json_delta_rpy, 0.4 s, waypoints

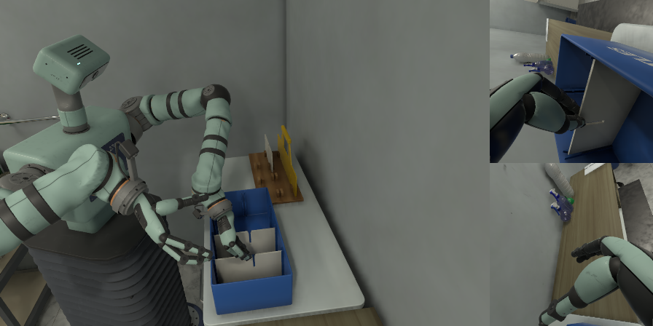R 536 -284 366, 83 49 -28, 32 -81 -49, 81, tips 13 -10 103, 18 89 104, 3 90 105. L 531 -92 101, 55 12 -83, -32 95 -7, 4, tips 12 -31 105, 16 -47 106, 4 -48 105. Base. Camera 736 -641 715, -28 82 -51, 96 28 -7

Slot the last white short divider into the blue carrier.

{"right": {"position": {"x": -0.1, "y": 0.5, "z": 0.1}, "rotation": {"roll": -0.1, "pitch": 0.0, "yaw": 0.0}, "thumb": {"thumb_x": 0.0, "thumb_y": 0.1, "thumb_z": 0.0}, "index": {"index_x": 0.0, "index_y": -0.1, "index_z": 0.0}, "middle": {"middle_x": 0.0, "middle_y": -0.1, "middle_z": 0.0}}, "left": {"position": {"x": -12.5, "y": 58.0, "z": 45.8}, "rotation": {"roll": 0.0, "pitch": 0.1, "yaw": 0.1}, "grip": 0.35, "thumb": {"thumb_x": 0.8, "thumb_y": 12.5, "thumb_z": -0.4}, "index": {"index_x": 0.9, "index_y": -13.0, "index_z": -1.2}, "middle": {"middle_x": 0.0, "middle_y": -11.6, "middle_z": 0.0}}, "base": {"forward": 0.1, "left": 0.1, "turn_left": 0.0}}
